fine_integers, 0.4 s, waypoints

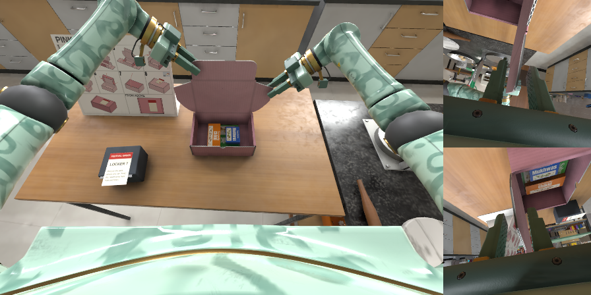R 579 -169 986, -2 67 -74, -100 1 3, 28. L 586 77 1070, -4 -74 -67, 100 -2 -3, 27. Base. Head 0 60. Camera 117 0 1402, 50 0 -87, 0 -100 0
57925,-16911,98604,-17808,18210,7214,2798,58616,7701,107006,17405,17348,-8081,2666,0,0,0,-10,10518

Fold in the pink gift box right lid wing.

57973,-16738,98487,-17796,18208,7218,0,58630,7531,106963,17392,17343,-8056,17,-1,13,4,-28,10513
